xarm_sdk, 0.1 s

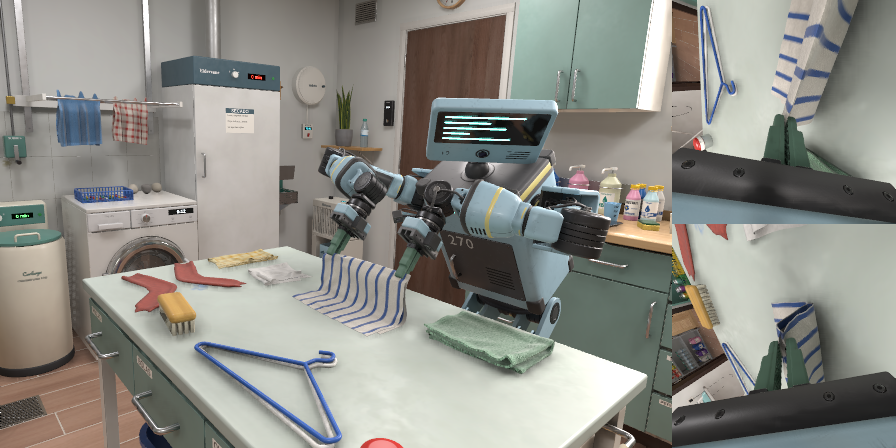R 591 -120 972, 61 0 -79, -79 0 -61, 8. L 592 127 975, 61 1 -79, -79 0 -61, 2. Base. Camera 1402 835 1300, -64 -74 -20, -76 65 3
right.set_servo_cartesian([590.8, -119.7, 971.9, -142.4, -0.1, -89.9])
right.set_gripper_position(63)
left.set_servo_cartesian([592.0, 126.6, 974.8, -142.1, 0.5, -89.4])
left.set_gripper_position(17)
base.move(0.0, 0.0, 0.0)

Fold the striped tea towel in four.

right.set_servo_cartesian([576.3, -119.0, 960.8, -141.4, -0.3, -89.9])
right.set_gripper_position(66)
left.set_servo_cartesian([578.3, 126.0, 962.6, -141.0, 0.8, -89.4])
left.set_gripper_position(23)
